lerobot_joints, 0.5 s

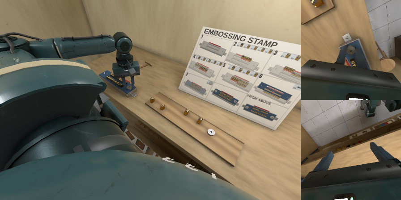R joints 40 112 -14 123 -60 103 -154, 260 -404 257, 0 0 -100, 0 100 0, 110. L joints 100 101 -105 115 86 -86 76, 306 482 45, 0 0 -100, -87 48 0, 25. Torso joints 335. Base. Head 49 47. Camera 81 61 442, 45 52 -73, 76 -65 0
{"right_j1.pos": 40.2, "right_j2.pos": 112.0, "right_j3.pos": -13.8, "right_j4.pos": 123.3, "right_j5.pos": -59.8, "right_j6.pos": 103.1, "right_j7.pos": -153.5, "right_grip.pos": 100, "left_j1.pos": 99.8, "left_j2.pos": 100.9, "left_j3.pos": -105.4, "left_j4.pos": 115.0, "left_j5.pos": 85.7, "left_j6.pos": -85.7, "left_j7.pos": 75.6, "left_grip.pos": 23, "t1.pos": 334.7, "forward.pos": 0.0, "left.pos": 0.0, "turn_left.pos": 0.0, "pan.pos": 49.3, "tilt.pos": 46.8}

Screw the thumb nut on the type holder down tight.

{"right_j1.pos": 40.2, "right_j2.pos": 112.0, "right_j3.pos": -13.8, "right_j4.pos": 123.3, "right_j5.pos": -59.7, "right_j6.pos": 103.1, "right_j7.pos": -153.5, "right_grip.pos": 100, "left_j1.pos": 101.2, "left_j2.pos": 100.8, "left_j3.pos": -106.5, "left_j4.pos": 114.8, "left_j5.pos": 85.8, "left_j6.pos": -86.0, "left_j7.pos": 16.2, "left_grip.pos": 0, "t1.pos": 334.5, "forward.pos": -0.1, "left.pos": 0.1, "turn_left.pos": 0.0, "pan.pos": 49.3, "tilt.pos": 46.8}
